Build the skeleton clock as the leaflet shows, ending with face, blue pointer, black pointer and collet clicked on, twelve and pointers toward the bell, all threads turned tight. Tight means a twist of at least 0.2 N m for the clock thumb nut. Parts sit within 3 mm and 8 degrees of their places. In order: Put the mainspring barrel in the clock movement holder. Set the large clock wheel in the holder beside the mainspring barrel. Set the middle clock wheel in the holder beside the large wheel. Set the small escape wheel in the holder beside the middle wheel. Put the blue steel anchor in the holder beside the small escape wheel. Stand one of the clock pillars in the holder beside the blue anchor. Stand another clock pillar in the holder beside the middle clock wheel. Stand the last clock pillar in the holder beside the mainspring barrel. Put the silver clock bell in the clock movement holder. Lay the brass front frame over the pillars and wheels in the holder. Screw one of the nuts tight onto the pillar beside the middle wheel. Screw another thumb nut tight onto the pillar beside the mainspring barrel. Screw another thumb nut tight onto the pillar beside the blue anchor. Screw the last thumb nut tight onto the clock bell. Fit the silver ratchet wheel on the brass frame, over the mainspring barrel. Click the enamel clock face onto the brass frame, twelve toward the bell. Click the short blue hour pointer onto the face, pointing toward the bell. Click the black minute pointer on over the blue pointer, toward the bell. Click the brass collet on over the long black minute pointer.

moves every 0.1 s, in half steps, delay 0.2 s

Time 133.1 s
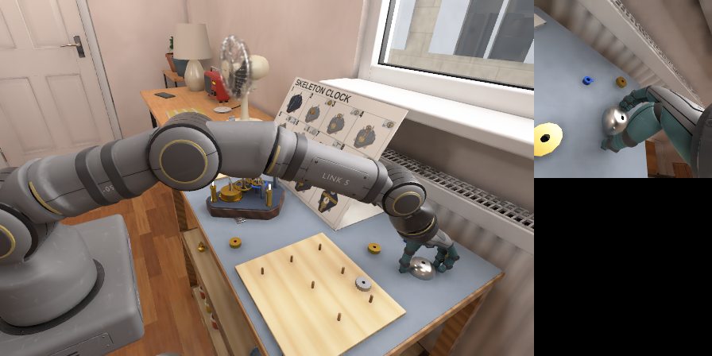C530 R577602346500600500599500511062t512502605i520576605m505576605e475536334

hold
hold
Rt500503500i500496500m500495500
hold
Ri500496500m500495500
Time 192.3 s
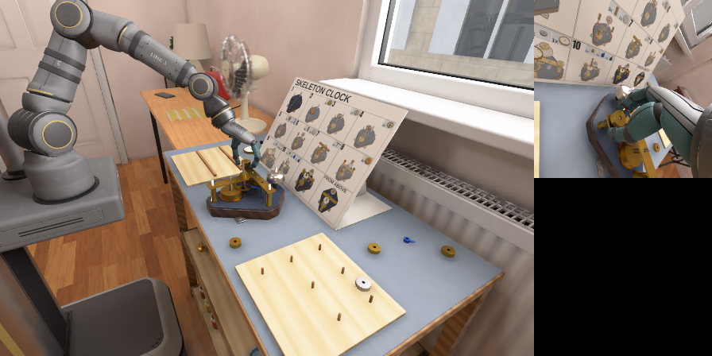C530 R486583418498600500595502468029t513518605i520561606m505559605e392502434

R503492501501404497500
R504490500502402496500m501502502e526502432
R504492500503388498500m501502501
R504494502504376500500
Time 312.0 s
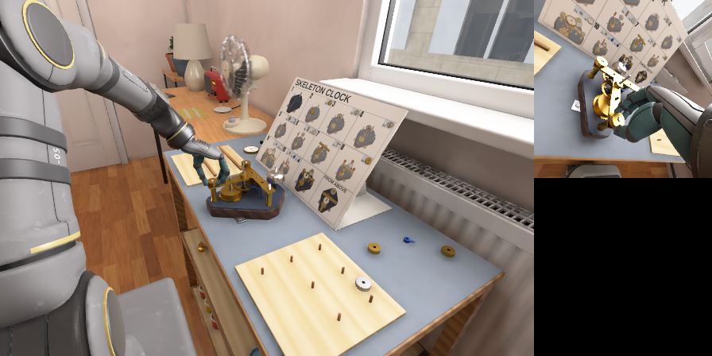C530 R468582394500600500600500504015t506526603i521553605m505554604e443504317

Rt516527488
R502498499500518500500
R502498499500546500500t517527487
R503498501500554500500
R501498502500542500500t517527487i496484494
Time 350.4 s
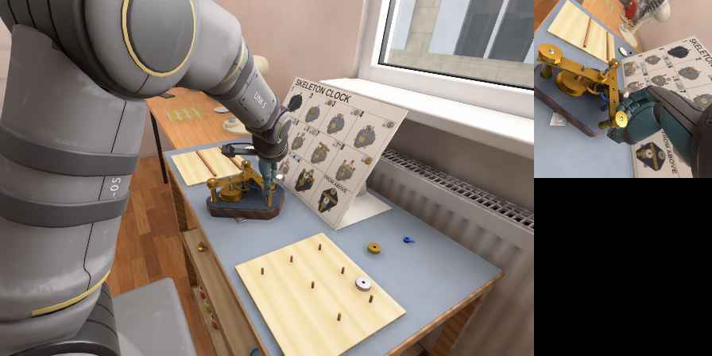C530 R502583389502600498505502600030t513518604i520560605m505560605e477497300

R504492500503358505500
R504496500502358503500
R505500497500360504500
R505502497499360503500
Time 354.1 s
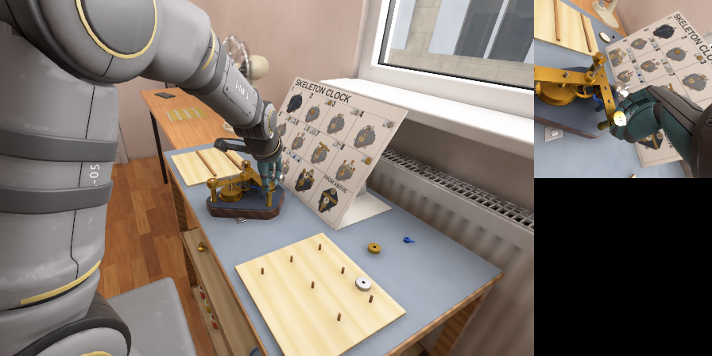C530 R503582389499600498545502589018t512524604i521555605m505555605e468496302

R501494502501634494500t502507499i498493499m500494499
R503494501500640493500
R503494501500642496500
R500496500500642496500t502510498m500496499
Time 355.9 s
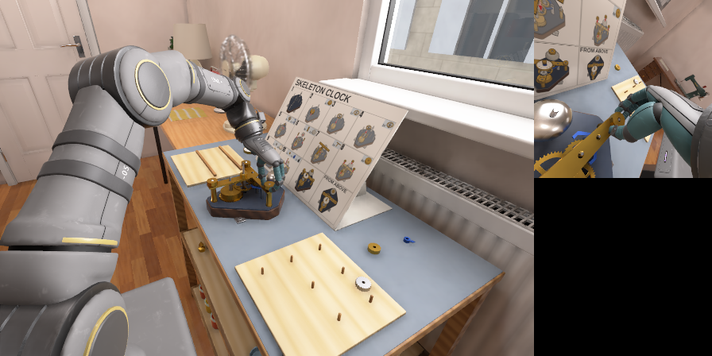C530 R502582390500600500570500429021t512522605i520555606m505554605e459517334

R502498499500464500500t500497500i500503500m500503500
R501498497500436500500t500496500i500504500m500504500
R501498497500404500500t500498500m500504500
R501498497500378500500
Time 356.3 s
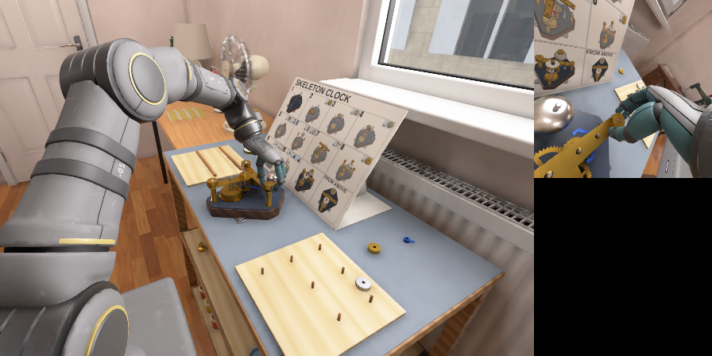C530 R503582390500600500579500438025t512519605i520558606m505557605e458515332

R499500498500364500500
R497500499500360500500
R499500498501360502500t501501500i501500500m501500500
R498498497501366502500
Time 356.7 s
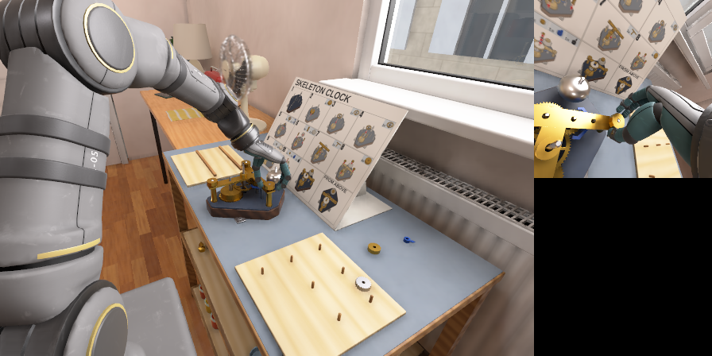C530 R503582390500600499600500501030t512518605i519560606m505560605e456504320

R501498497501380502500
R501498497503396501500
R504498500503406501500
R504496500502410499500
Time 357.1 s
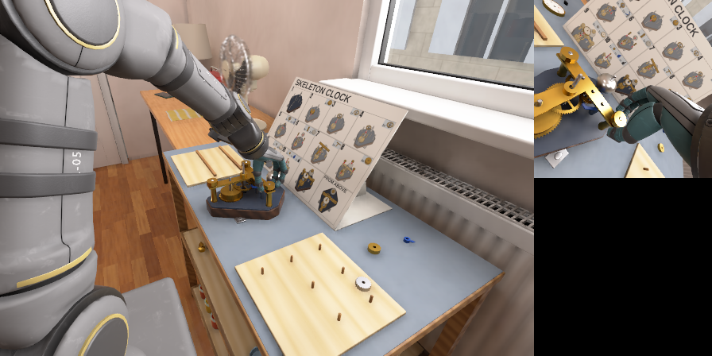C530 R502582389499600498573502568029t513518605i520560606m506560605e461496307

R507496500502412499500
R504498500503408501500
R503498501502394503500
R501496502503378505500
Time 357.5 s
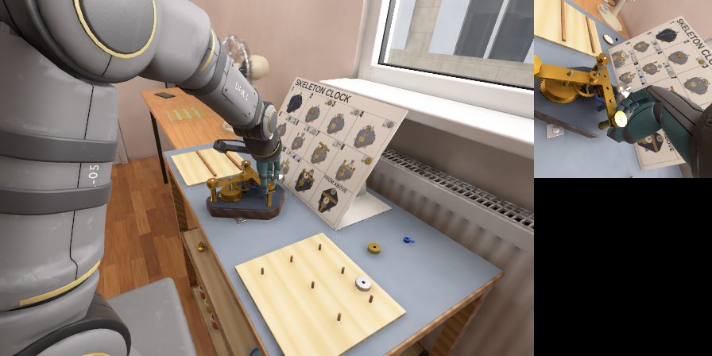C530 R502582389501600498530502595029t513519605i520560606m506560605e470496302

R502494503503364505500
R504494502503360505500
R504494500502358503500
R505498497500358504500
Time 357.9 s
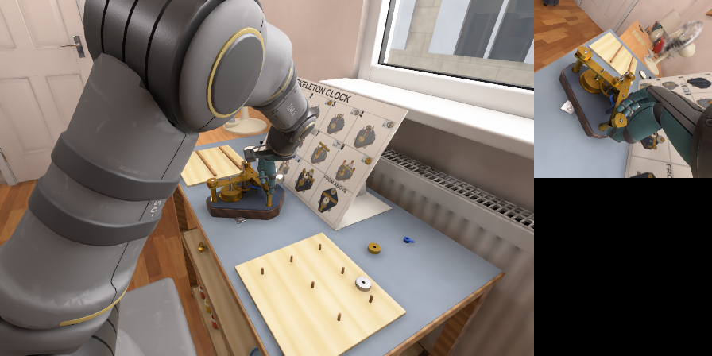C530 R502582390501600499462502593029t513519605i520560606m506560605e488502299

R505500497499358503500
R505502497499358503500
R504504495498360501500
R501504494496370500500
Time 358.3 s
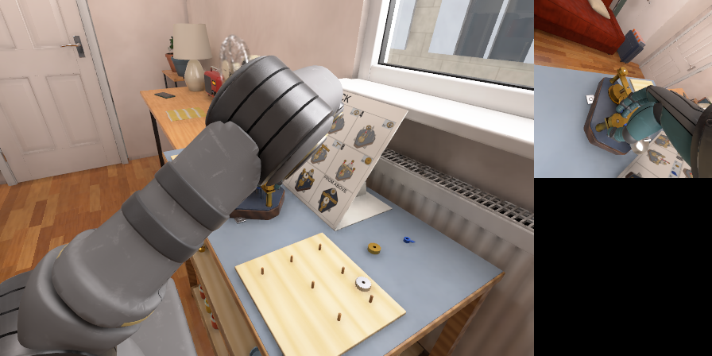C530 R502581390501600501407501536029t513518605i520560606m506560605e501518308

R501502494496408500500
R499502494
hold
R500500496
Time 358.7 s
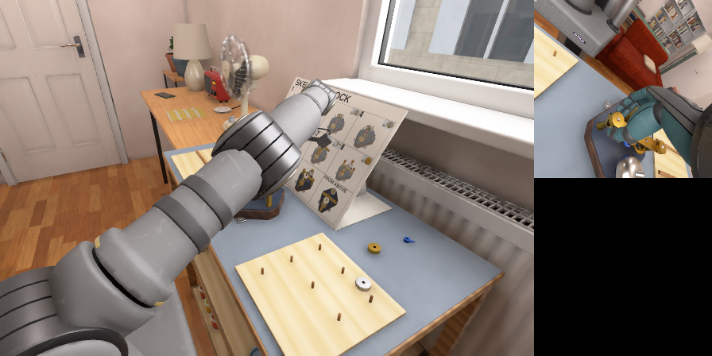C530 R503582390500600501404500471029t513518605i520560606m506560605e498534327

hold
Rt500501500i500498500m500499500
Rt500506500i500494500m500494500
R502500499500502500500i500494500
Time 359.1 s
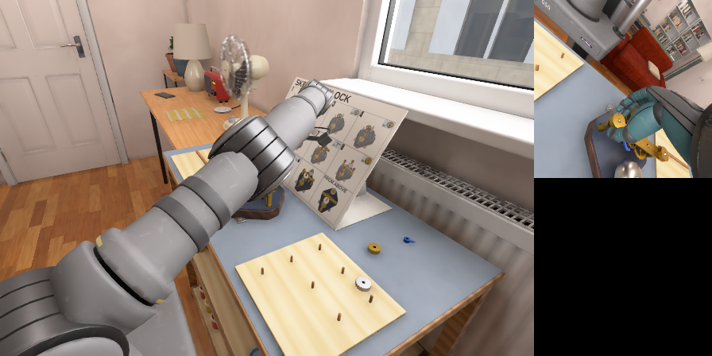C530 R502582389500600500406500467029t513518605i520560606m506560605e496536329

R502500499500504500500t500506500i500493500m500494500
R502500499500506500500t499500500i500493500
R502500499500506500500t500503499i499497499m500498499
R502500499500508500500t500508498i499497498m499496498
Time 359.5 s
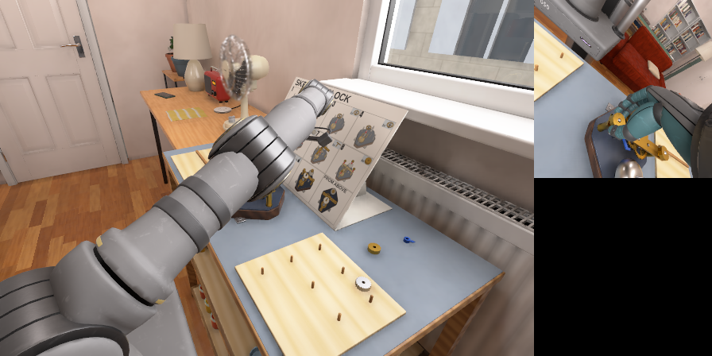C530 R503582390500600500405500468020t513522605i521554606m506556606e496536329

R502500499500520500500t501513497i498496498m499495498
R502498499500540500500t501511497
R500498500500572500500t501508498
R500498500500602500500
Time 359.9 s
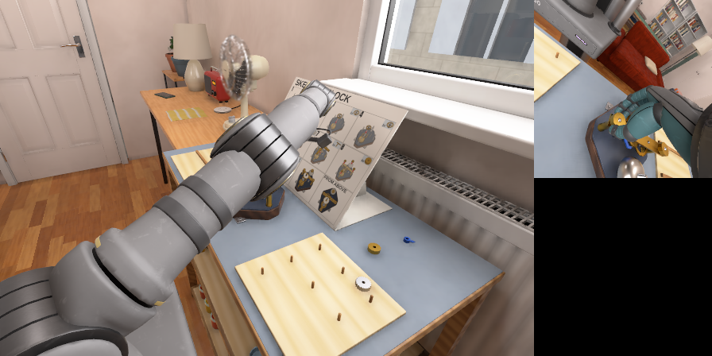C530 R503582390500600500403500475019t513523605i520554605m505555606e497535327

R501498497501626502500
R501498497501636502500t500509497i499494498
R501498497501640502500t500511497m500495498
R501498497501642502500
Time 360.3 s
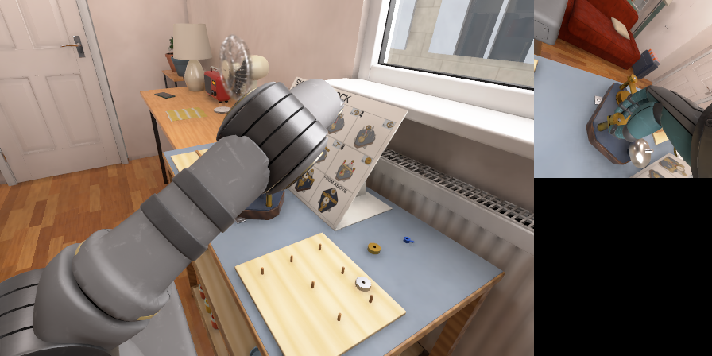C530 R502582390500600500405501531019t514523605i520554606m505555605e502524314

R503498498502642499500t500512497
R503500498502642499500
R502500496502632499500
R502500496502618499500
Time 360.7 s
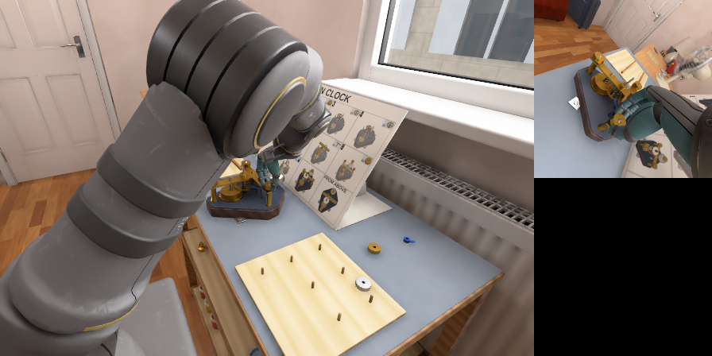C530 R502582390500600499457501590019t512523604i520553605m505555605e495507300

R502498496502604499500
R503498498502596499500
R502498499502590499500t502509498i499493498m500493497
R502496499502588499500
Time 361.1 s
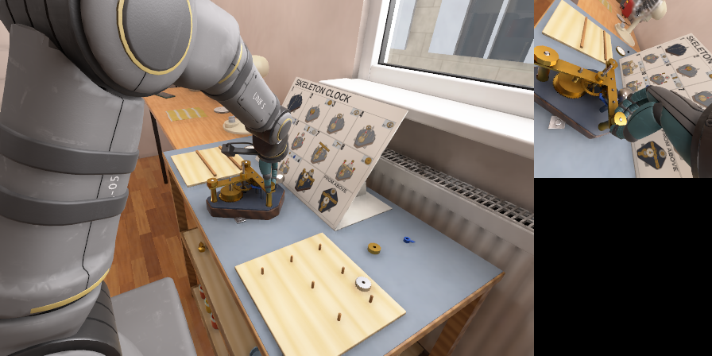C530 R502583389500600499523501597018t512525604i520555605m505556605e476497300

R502496499500596500500
R502496499499612498500
R503496501500628496500
R504496500499638494500
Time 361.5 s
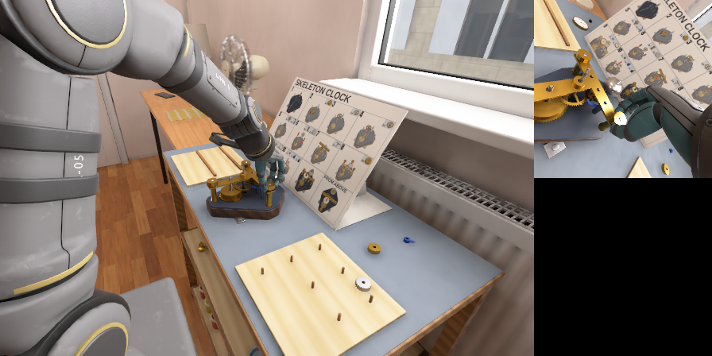C530 R502582389497600500569502573018t512525604i521555605m505556605e463496304

R503496498499640494500
R502496499497642495500
R501496497498640497500
R499496498498640497500
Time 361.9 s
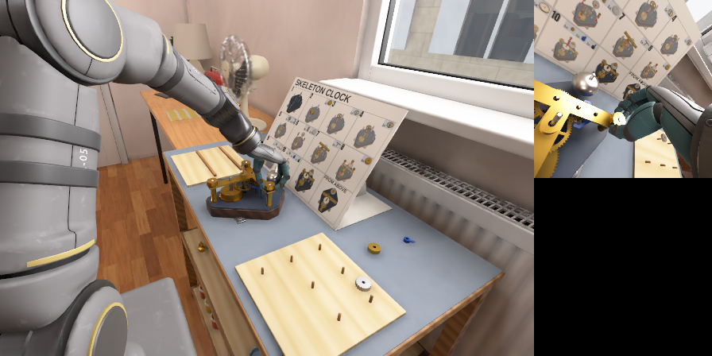C530 R503582390498600501600502504018t513523605i521554605m505554605e456501315

R499498498499620498500t501511497m500496499
R499498498499578498500
hold
hold
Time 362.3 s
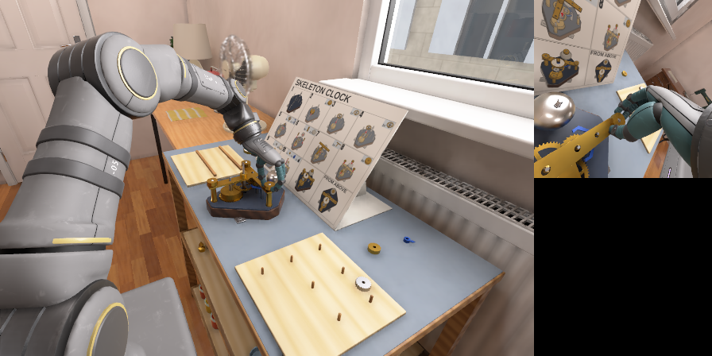C530 R503582390500600500576500435018t513523605i521553605m505554605e456514331

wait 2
R501498497500498500500t501509498i499495499m500496499
R501498497500496500500t500503499i499498499m500499499
R501496497500494500500t500499500i500501500m500501500
R502498499500490500500t500499500i500501500
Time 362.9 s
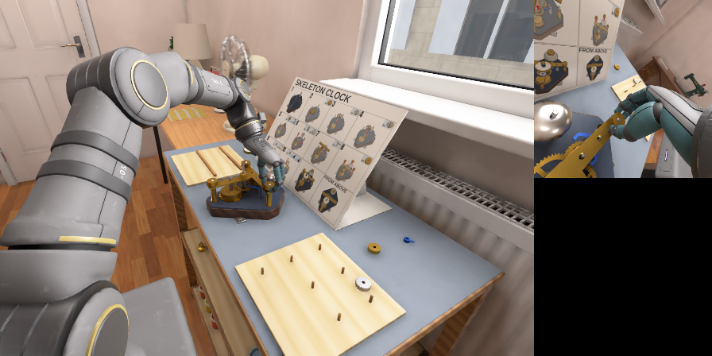C530 R503582390500600500569500428018t513523605i521554605m505554605e458518334

R500498500500470500500t500499500i500502500m500502500
R500498500500448500500t500498500i500502500m500503500
R500498500500414500500t500496500i500504500m500504500
R501498497500388500500
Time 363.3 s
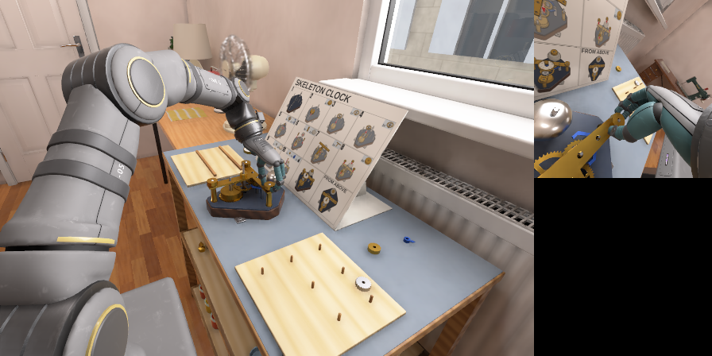C530 R503582389500600500573500432022t513521605i521556605m505556605e457516333

R501498497498368501500t500498500m500502500
R499498498498362501500i499501500
R499500498500358500500t500501500i499501500
R497500499501362502500
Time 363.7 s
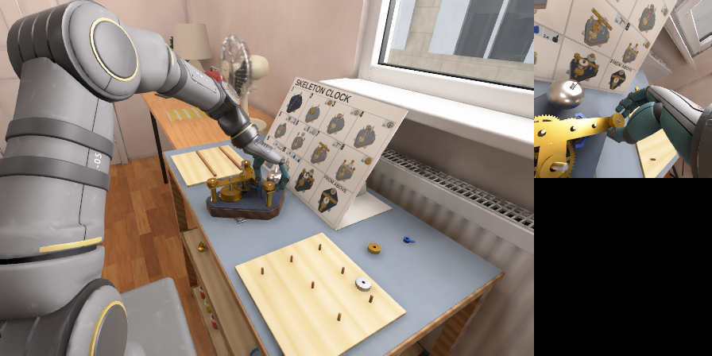C530 R503582390500600500598500482029t513518605i521559605m505559605e455505322

R498500497501374502500
R499498498503388501500
R503496498503400501500
R504496500503406501500
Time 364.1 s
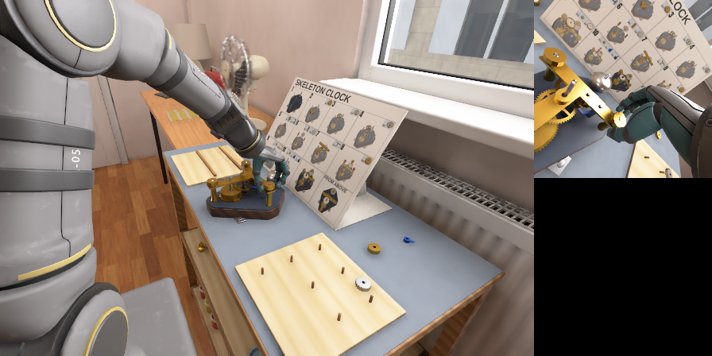C530 R502583389499600499582501557029t513518605i520560605m505560605e459497308

R507496500502410499500
R506496501503410501500
R503496501503398501500
R498496501502380503500i501496499
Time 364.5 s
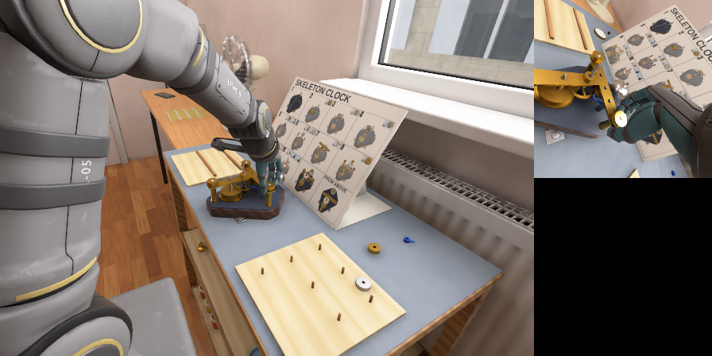C530 R502583389500600498540502592030t513519605i520563606m505560605e468496302

R496494500502366503500i501493499
R491494501503358505500i502491499
R486494497501354506500i504488499
R480494491500352504500i506488499
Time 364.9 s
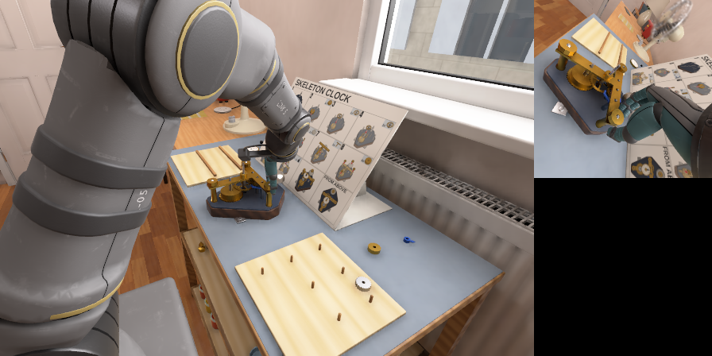C530 R505583390502600498480502598032t513519605i516567606m505560605e486501300

R500498493501356502500i502497500
R505504497498356501500i501503500
R505506497496358500500
R502506496496360500500
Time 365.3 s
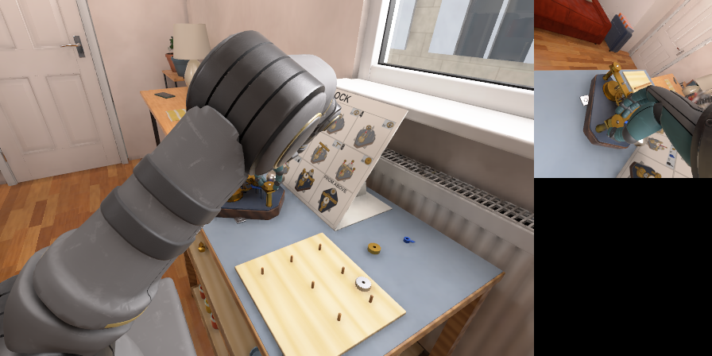C530 R502581390501600501415500552027t513518605i520556605m505560605e500515307

R501506494496396500500
R499504494496438500500
hold
hold
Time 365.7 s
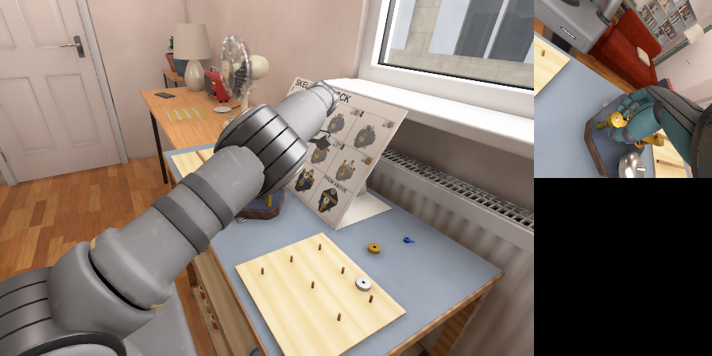C530 R503582390499600502402500479028t513519605i520560605m505560605e498533326

hold
R501500497499500498500
hold
hold
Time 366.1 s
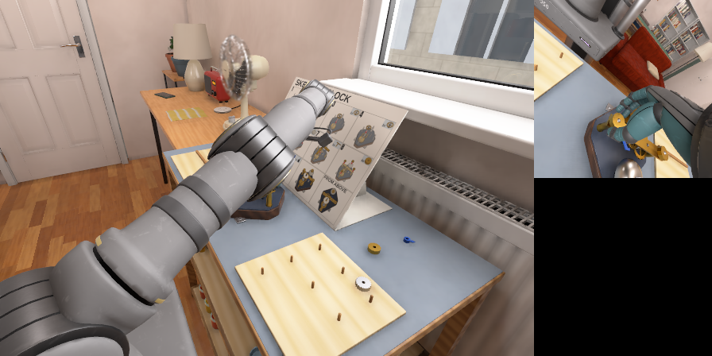C530 R502582390499600500405499468028t513519605i520560605m505560605e496536329

hold
R502498499500502500500t500505500i500497500m500496500
R502500499500504500500t500506500i500496500
R502500499500506500500m500495500
R501500497500506500500t499500499i500496500m500495500
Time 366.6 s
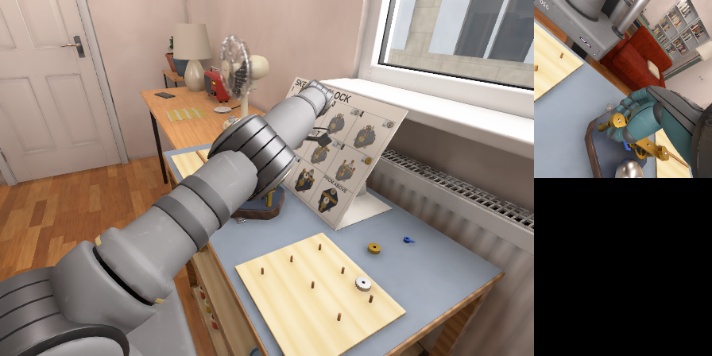C530 R503582389500600500405500468027t513519605i520559605m505559605e496536329

R499498498500506500500i500496500m500495500
R502498499500510500500m500501500
R502498499500528500500i500496500
R502500499500550500500t500502500i499500500m500498499
